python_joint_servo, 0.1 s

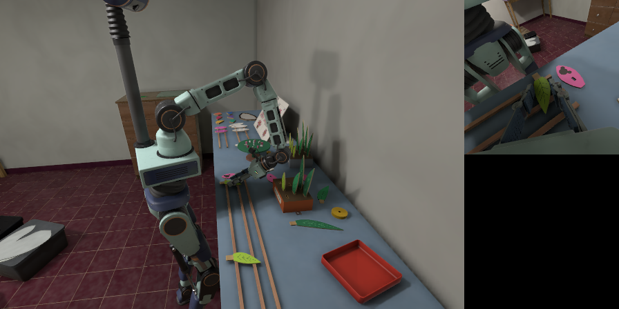R joints 5 65 -16 104 33 72 -7, 280 8 849, -62 53 -58, 65 76 1, 38. Torso joints 438. Base. Camera -93 -897 1460, 34 83 -43, 92 -40 -4
arm.servo_j([0.087, 1.130, -0.277, 1.822, 0.584, 1.258, -0.129])
arm.gripper.move(0.038)
torso.move(0.438)
base.move(0.000, 0.000, 0.000)

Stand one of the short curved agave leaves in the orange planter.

arm.gripper.move(0.030)
